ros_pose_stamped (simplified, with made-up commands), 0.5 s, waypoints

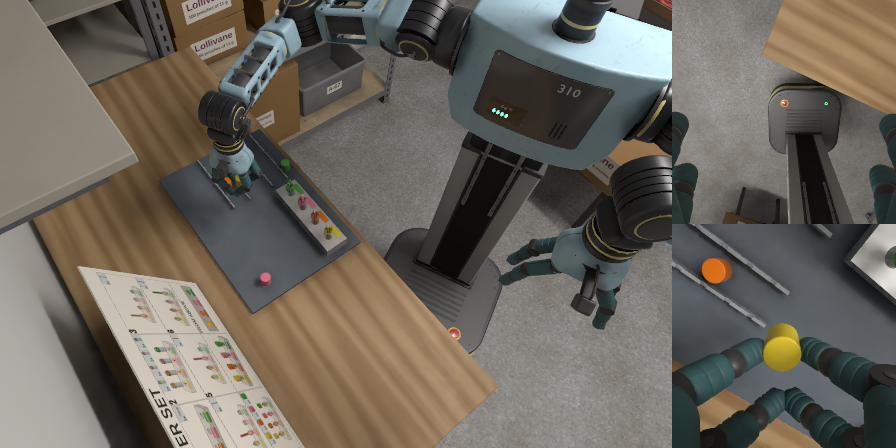R 369 -498 119, 0 -2 -100, -22 98 -2, 16, tips 19 -17 130, 19 15 131, -19 6 130, -19 -5 130. L 434 126 370, 0 0 -100, 0 -100 0, 112, tips 19 66 131, 19 -66 131, -19 -66 131, -19 66 131. Base. Camera 830 -38 965, -48 -22 -85, -47 88 4
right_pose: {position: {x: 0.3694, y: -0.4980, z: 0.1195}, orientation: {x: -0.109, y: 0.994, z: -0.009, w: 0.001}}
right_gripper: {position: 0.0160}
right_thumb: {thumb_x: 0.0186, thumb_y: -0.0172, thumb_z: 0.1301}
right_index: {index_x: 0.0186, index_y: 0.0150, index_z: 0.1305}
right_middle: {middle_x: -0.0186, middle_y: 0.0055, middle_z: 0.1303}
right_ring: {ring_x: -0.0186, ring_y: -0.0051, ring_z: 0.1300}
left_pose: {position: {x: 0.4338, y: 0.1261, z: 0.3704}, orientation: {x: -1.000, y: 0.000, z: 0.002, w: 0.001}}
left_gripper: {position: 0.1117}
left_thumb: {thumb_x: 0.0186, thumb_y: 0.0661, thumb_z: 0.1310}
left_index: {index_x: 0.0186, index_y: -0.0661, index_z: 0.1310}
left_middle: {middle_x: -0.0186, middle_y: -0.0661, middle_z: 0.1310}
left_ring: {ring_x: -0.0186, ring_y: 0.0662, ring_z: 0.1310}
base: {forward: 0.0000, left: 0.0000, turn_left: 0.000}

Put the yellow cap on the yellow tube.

right_pose: {position: {x: 0.3492, y: -0.3167, z: 0.1297}, orientation: {x: -0.192, y: 0.981, z: 0.001, w: -0.003}}
right_gripper: {position: 0.0015}
right_thumb: {thumb_x: 0.0186, thumb_y: -0.0053, thumb_z: 0.1258}
right_index: {index_x: 0.0186, index_y: -0.0040, index_z: 0.1219}
right_middle: {middle_x: -0.0186, middle_y: -0.0122, middle_z: 0.1205}
right_ring: {ring_x: -0.0186, ring_y: 0.0114, ring_z: 0.1204}
left_pose: {position: {x: 0.4341, y: 0.1263, z: 0.3704}, orientation: {x: -1.000, y: 0.000, z: 0.001, w: 0.000}}
